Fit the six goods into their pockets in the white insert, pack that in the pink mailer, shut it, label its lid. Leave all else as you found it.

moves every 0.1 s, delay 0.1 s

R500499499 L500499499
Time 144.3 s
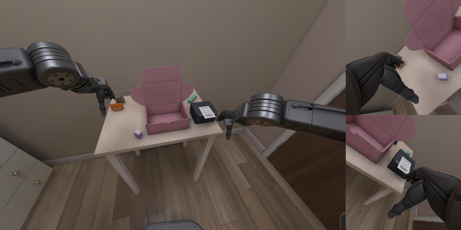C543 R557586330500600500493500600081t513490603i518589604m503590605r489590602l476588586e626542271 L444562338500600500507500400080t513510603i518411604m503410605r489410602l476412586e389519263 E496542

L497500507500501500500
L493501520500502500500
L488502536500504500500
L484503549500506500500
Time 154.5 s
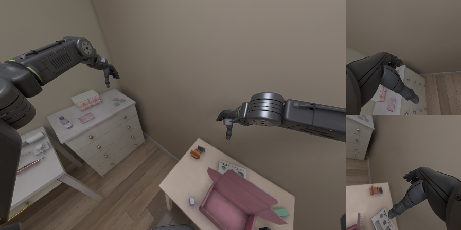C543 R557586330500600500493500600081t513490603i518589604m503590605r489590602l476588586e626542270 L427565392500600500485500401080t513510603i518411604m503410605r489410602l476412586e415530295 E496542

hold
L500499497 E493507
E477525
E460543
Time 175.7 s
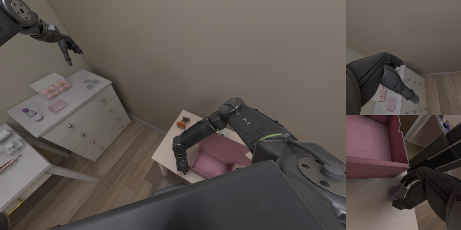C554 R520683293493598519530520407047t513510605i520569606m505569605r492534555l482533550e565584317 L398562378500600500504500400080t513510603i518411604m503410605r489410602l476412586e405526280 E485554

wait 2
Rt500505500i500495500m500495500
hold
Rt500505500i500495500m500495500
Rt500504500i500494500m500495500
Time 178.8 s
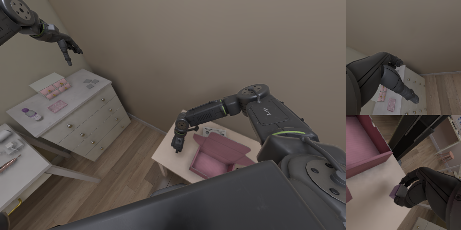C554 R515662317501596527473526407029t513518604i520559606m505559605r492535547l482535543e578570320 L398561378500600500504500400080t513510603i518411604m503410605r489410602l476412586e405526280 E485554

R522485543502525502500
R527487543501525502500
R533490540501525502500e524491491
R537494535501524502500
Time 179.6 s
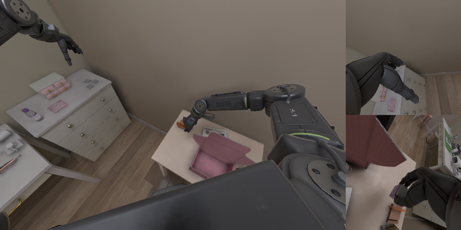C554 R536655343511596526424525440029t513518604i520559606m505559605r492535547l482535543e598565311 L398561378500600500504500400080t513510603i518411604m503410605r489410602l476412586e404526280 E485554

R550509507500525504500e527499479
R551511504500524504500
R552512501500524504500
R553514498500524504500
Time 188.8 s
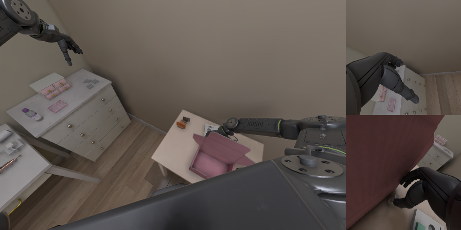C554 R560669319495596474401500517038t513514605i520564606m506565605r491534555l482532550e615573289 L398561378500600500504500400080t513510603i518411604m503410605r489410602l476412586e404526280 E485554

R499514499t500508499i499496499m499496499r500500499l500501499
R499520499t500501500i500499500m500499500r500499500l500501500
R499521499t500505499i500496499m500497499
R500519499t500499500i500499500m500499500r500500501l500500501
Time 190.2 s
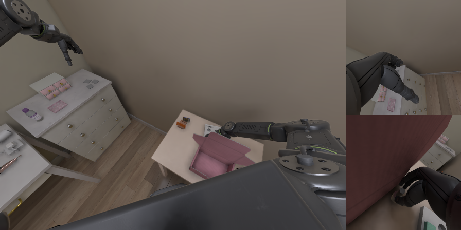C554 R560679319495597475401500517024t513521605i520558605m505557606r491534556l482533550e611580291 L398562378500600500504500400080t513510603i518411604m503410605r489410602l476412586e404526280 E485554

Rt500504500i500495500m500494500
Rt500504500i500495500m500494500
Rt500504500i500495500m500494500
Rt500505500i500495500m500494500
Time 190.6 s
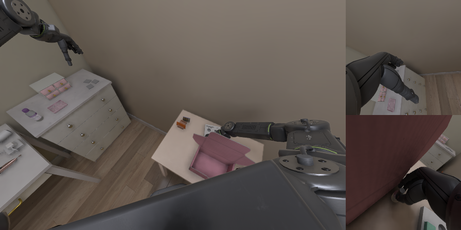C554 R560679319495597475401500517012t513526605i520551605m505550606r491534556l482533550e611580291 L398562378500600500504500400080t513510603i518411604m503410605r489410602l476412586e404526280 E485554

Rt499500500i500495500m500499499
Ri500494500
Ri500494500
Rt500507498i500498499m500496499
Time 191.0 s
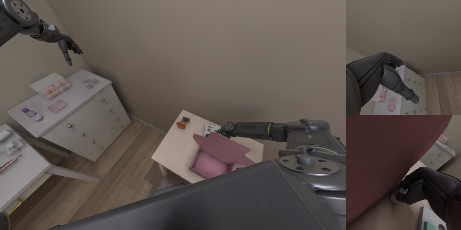C554 R561679319495597475401500517010t512525605i520546606m505549605r491534556l482533550e611579291 L398562378500600500504500400080t513510603i518411604m503410605r489410602l476412586e404526280 E485554

Rt501513497i499497498m500494498r500500498l501500498
Rt502515496i498496497m500493498
Rt502515495m499493496r500500497
Ri499497497m499492496l501500498
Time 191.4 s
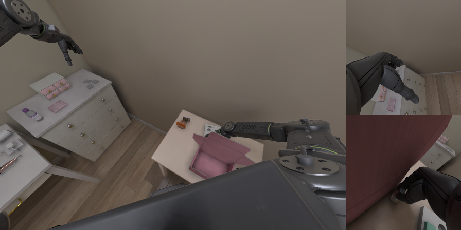C554 R560679319495597475401500517006t513528605i520544606m506548606r491534554l482533548e611579291 L398562378500600500504500400080t513510603i518411604m503410605r489410602l476412586e404526280 E485554

Rt501513496r500500498
Ri499494497r500500498l500500498
hold
Rt500512496r500500498l500500498
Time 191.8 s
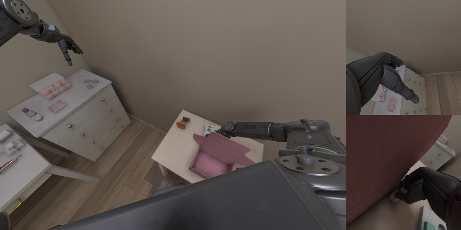C554 R560679319495597475401500517006t514529604i520546605m505548605r492534552l482533546e611579291 L398562378500600500504500400080t513510603i518411604m503410605r489410602l476412586e404526280 E485554

hold
Ri498495498r500500498l500501498
hold
hold
R500500499t499512496r500501499l500501499
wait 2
R502489503500503500500
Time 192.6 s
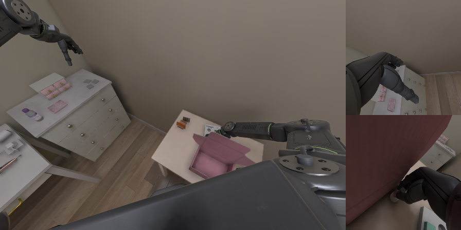C554 R561679319495597475401500517006t513529604i520546605m505549605r492534548l482535543e611579291 L398562378500600500504500400080t513510603i518411604m503410605r489410602l476412586e404526280 E485554

R504478509499507500500m500491496r500501499
R507474518499514500500
R508478525499519501500
R511483531499522501500
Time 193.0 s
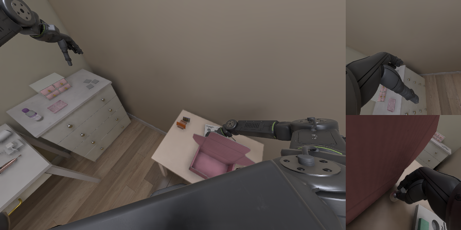C554 R562674322494596474403500524006t513529604i520546605m505549606r492535548l482535543e613576290 L398562378500600500504500400080t513510603i518411604m503410605r489410602l476412586e404526280 E485554

R512487535499523501500
R514488538499523501500
R516489539499524502500
R516491540499524502500
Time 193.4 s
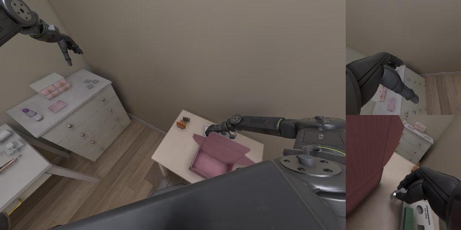C554 R565669334486596476412499548006t513529604i520546605m505549606r492535547l482535543e615574290 L398562378500600500504500400080t513510603i518411604m503410605r489410602l476412586e404526280 E485554

R516495539499524502500t499512496m500490495r500501499
R515501538500523502500t499514495i499494498m500489495e492516501
R514507535500522502500t499516494i499493497m499488494e489522500
R511515526501517502500t499517494e486527499
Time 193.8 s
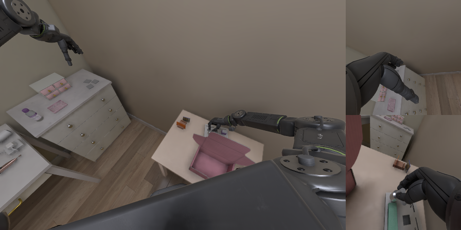C554 R570667347477595479428498570006t513529604i520546605m506549606r492536547l482535543e613576290 L398562378500600500504500400080t513510603i518411604m503410605r489410602l476412586e404526280 E485554

R507519515501511501500e485526499
R504516506i498494498e488519499
Re493511500
R500503499500501499500t499511497i499496499m500490495
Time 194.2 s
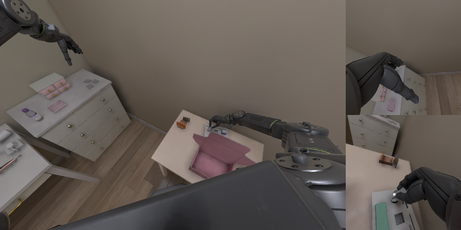C554 R573672355473595483440497580005t513529604i520545605m504549606r492536547l482535543e609583290 L398561378500600500504500400080t513510603i518411604m503410605r489410602l476412586e404526280 E485554

hold
hold
Rt499512496
R499499499501500500500
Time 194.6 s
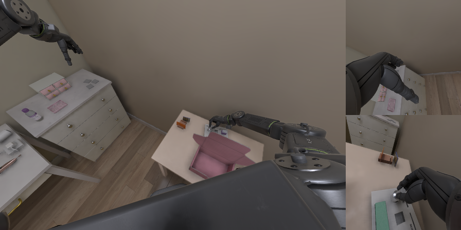C554 R573673355473595483441497581006t512528605i520545605m504548605r492536547l482535543e609584290 L398561378500600500504500400080t513510603i518411604m503410605r489410602l476412586e404526280 E485554

R499499500503500500500
R499500500504500500500
R499501500
R500502499
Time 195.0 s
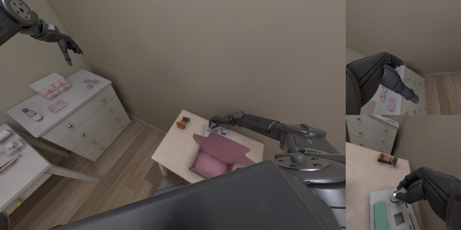C554 R573673355473595486441495580006t512529605i520545605m504548605r492536547l482535543e609584289 L398561378500600500504500400080t513510603i518411604m503410605r489410602l476412586e404526280 E485554

R502502500
R501502500501500498500
R498502499503500494500
R496502497505500491500
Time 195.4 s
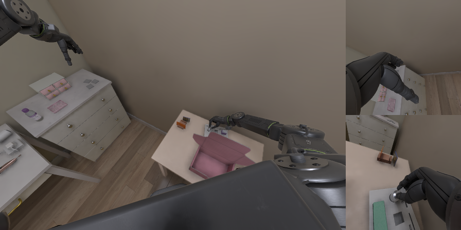C554 R574675355475596488441495580006t513529605i520545605m504548605r492536547l482535543e609585289 L398561378500600500504500400080t513510603i518411604m503410605r489410602l476412586e404526280 E485554

R494502495507500490500
R495502495506500491500
R496503496505500493500
R497504498
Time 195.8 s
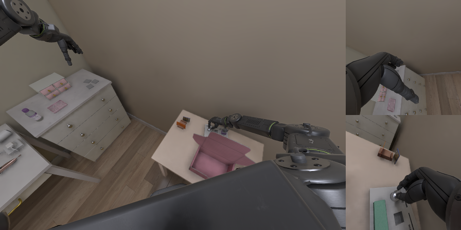C554 R573676355485599493440496580006t513529605i520545605m504548605r492536547l482535543e610583289 L398561378500600500504500400080t513510603i518411604m503410605r489410602l476412586e404526280 E485554

R498505498
R499504499
hold
R500501499
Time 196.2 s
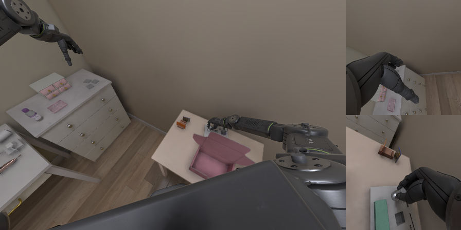C554 R572678354487599495440496580006t513529605i520545605m504548605r492536547l482535543e610583289 L398561378500600500504500400080t513510603i518411604m503410605r489410602l476412586e404526280 E485554

hold
hold
hold
R501499502500503500500
R503499505500506500500
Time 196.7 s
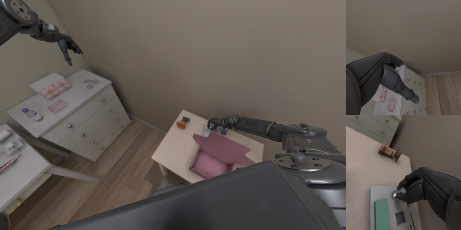C554 R572678355487599495440496580006t513529605i520545605m504548605r492536547l482535543e610584289 L398561378500600500504500400080t513510603i518411604m503410605r489410602l476412586e404526280 E485554

R504498507500508500500
R505499508500509500500m500489494
R506499509501509500500t500514495i498495498m500488494
R506499509501510500500t499511496i498496498m500490494
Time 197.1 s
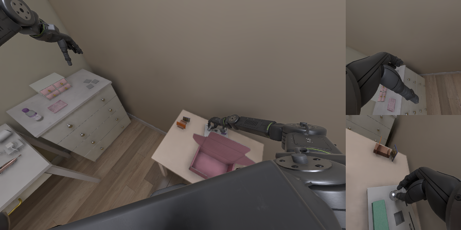C554 R573678357486599496447496584006t513529605i520545605m504548606r492536547l482535543e609583290 L398561378500600500504500400080t513510603i518411604m503410605r489410602l476412586e405526281 E485554

R506499509501510499500t499513496i498495498m500489494
R506499508500509499500t499511496i499496498
R506499508500509500500t499512496
R505499507500508500500
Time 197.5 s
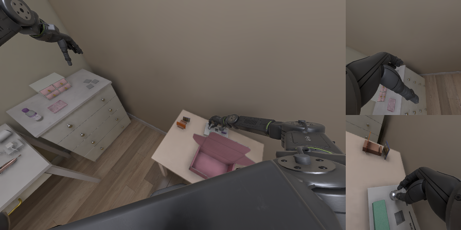C554 R575678360486599498456496590006t512528604i519545605m504548605r492536547l482535543e609582292 L398561378500600500504500400080t513510603i518411604m503410605r489410602l476412586e404526280 E485554

hold
Rt499513496i499495499
R501500500t499511497i499496499m500490495
Rt499512496
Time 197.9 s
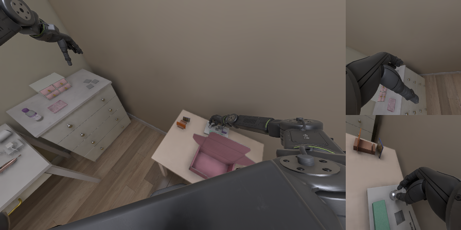C554 R576678362486599498462496593006t512528604i520545605m505548605r492536547l482535543e608581293 L398561378500600500504500400080t513510603i518411604m503410605r489410602l476412586e404526280 E485554

Rt499514495i499495498m500489494
Rt500516494i499494497m500488493
Rt500508498i499497499m500494497
Rt499500500i499500500m499500500
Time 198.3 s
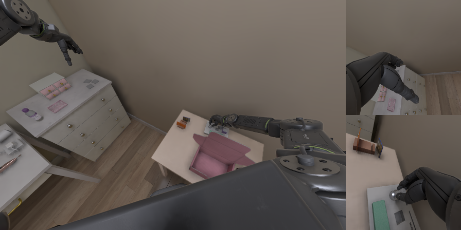C554 R577678362486599498463496593006t513528604i520545605m507548605r492536547l482535543e608581293 L398561378500600500504500400080t513510603i518411604m503410605r489410602l476412586e405526281 E485554

Rt499499500i500501500m499501500
Rt499498500i500502500m499502500
Rt500498500i500502500m499502500
Rt500497500i500503500m499503500
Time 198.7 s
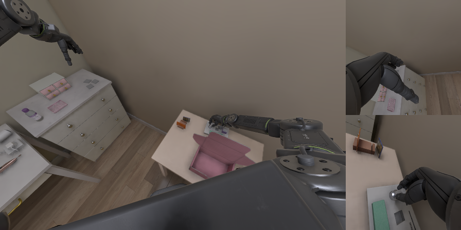C554 R577678362486599498463496593010t513526605i520547605m505550606r492536547l482535543e608581293 L398561378500600500504500400080t513510603i518411604m503410605r489410602l476412586e405526281 E485554

R500499499500501500500t500493500i501512500m500508500r500499503l500499502
R500499499t500490500i501518500m500511500l501498503
Rt500493500i499513500r500498506l500498504
Ri499505500r500499504
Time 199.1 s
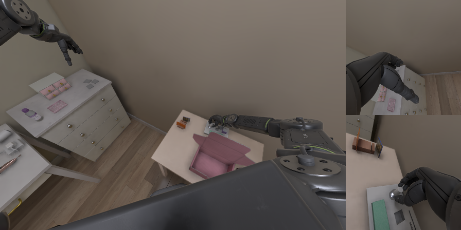C554 R576678362486599498463496593026t513520605i521558605m505558606r492535549l482534545e608581293 L398561378500600500504500400080t513510603i518411604m503410605r489410602l476412586e404526280 E485554

Ri499499500r500500502l500500502
Rm501500499r500500502
Ri500499500l501500501
Rl500500501
Rr500500502l500500501
Rl500500502
R499492499
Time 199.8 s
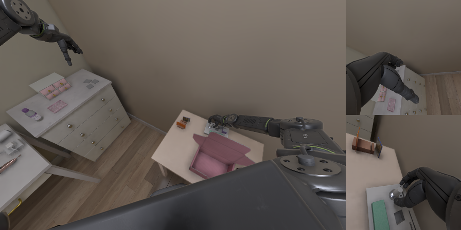C554 R577678362486599498463496593034t513516605i520562605m506562605r492534554l482533549e608581293 L398561378500600500504500400080t513510603i518411604m503410605r489410602l476412586e404526280 E485554

R499480499
R502471495500496499500
R508468487500489498500
R513473480500483496500
